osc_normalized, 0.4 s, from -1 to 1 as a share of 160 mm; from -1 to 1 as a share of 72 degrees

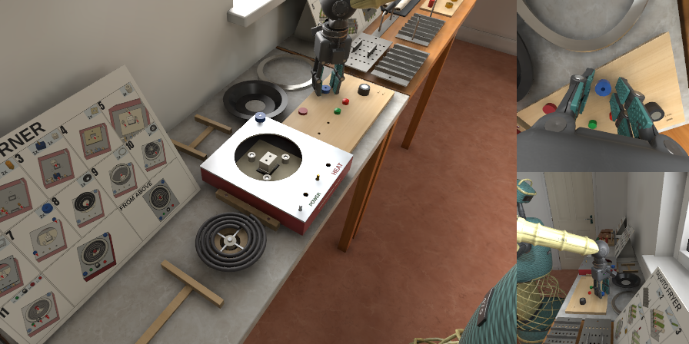R 694 -458 41, 0 0 -100, -71 -70 0, 38. Camera 355 396 664, 37 -57 -74, -83 -56 1

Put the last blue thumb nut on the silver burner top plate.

[0.000, -0.003, -0.010, 0.000, 0.000, 0.000, 0.72]
